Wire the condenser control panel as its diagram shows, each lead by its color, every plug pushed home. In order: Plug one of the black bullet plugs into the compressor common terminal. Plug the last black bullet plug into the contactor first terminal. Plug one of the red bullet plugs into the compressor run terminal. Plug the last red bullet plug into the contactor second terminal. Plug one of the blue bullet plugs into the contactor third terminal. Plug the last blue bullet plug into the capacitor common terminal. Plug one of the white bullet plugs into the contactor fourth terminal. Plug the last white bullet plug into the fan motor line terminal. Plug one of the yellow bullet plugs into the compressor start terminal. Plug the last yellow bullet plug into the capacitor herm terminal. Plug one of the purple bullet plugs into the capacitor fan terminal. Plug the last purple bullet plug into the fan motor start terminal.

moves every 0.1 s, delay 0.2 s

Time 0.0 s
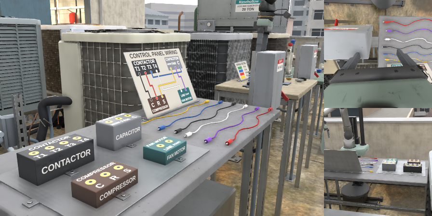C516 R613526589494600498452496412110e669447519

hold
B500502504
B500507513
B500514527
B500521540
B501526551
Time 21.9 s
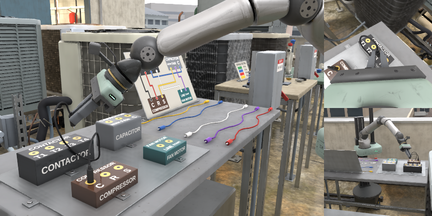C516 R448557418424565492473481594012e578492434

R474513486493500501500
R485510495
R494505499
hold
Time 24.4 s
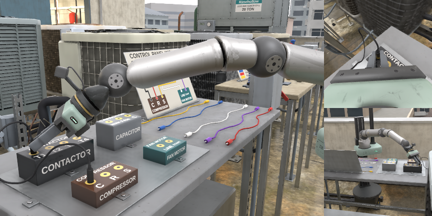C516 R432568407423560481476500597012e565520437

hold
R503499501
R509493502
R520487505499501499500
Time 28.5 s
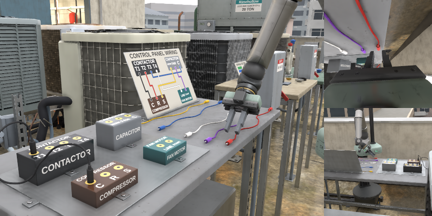C516 R556581468460570441583501444023e614457484

R498508496
hold
R499501499500500500477
hold
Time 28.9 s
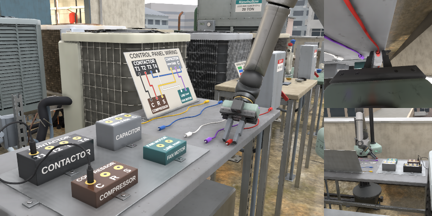C516 R555586465461571441584500445023e607460486

hold
hold
R500500498
R499494496502497502500
R498486491505493505500
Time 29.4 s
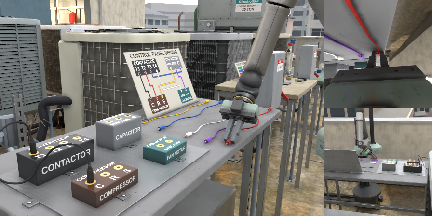C516 R554586465461571441583500445011e607460486

R496478481510487509500
R493474469514482511500
R491478457517478510500
R489485450518476509500
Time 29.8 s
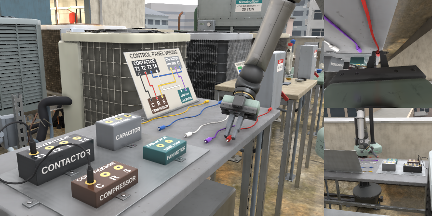C516 R553581460462573443589511455011e612457481

R487489447519476510500
R487489447521476511500
R487489448522476513500
R484489449522476515500
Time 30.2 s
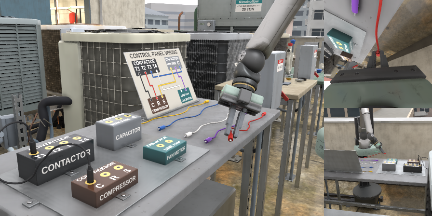C516 R549573439469582452594532494012e620452469

R478490454521477516500
R470492461521476516500
R459495470520476516500
R449497478520476516500
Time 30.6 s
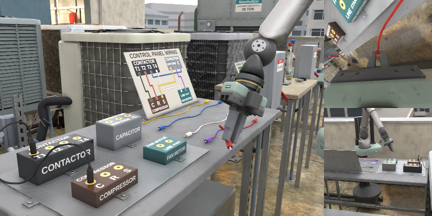C516 R541569417465588469579546540012e621452456

R444498484520476515500
R442499486520476515500
R441500487521476515500
R441500487522476515500
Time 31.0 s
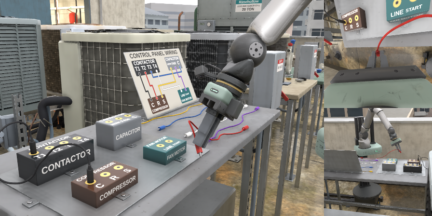C516 R520567406453586480545543578012e613458441

R442499487522478514500
R444500488521479514500
R448504490517483512500
R455508492512489509500
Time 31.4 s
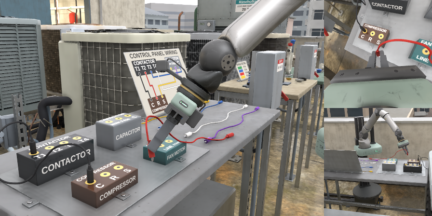C516 R495566399440579488506520598012e602470429

R469509496506495506500
R483508500502498503500
R493505502
hold
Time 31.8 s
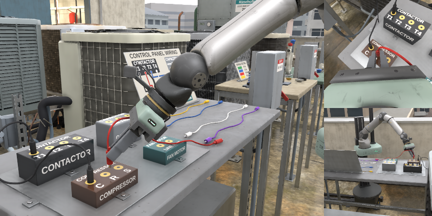C516 R476569394431572490486500599012e592482423

R500501501500500500500
hold
hold
hold
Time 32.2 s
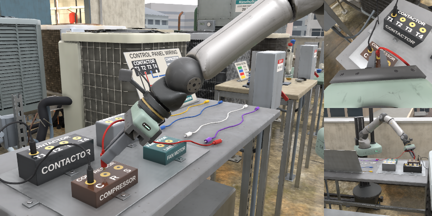C516 R474570394431571490486500599012e590484423

R501503500
R502507501500500501500
R502510501
R501511500500500500500
